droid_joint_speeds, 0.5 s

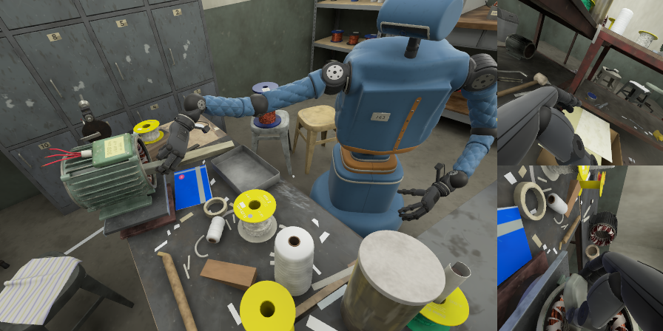R joints 65 69 -4 58 62 -55 -80, 622 -803 918, 37 -74 -57, 89 45 0, 37, tips 16 17 123, 26 72 124, 6 70 125, -13 41 62. L joints 4 34 -33 110 75 -25 12, 386 51 546, -19 -86 -48, -98 20 4, 96, tips 17 13 122, 29 -106 123, 6 -107 125, -18 -107 121. Torso joints 145. Camera 1133 -389 1369, -74 -19 -64, -17 98 -10

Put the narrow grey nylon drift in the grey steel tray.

[-1.17, -0.02, 1.01, 0.99, -0.26, -0.22, 0.59, 0.77, 0.000, 0.000, 0.000, 0.000, 0.000, 0.000, 0.000, 0.000, 0.000, 0.000, 0.002, -0.007, 0.00, 0.00, 0.00, -0.01, 0.01, 0.00, -0.01, 0.00, 0.000, 0.000, 0.000, 0.000, 0.000, 0.000, 0.000, 0.000, 0.000, 0.000, 0.000, 0.000, 0.002]
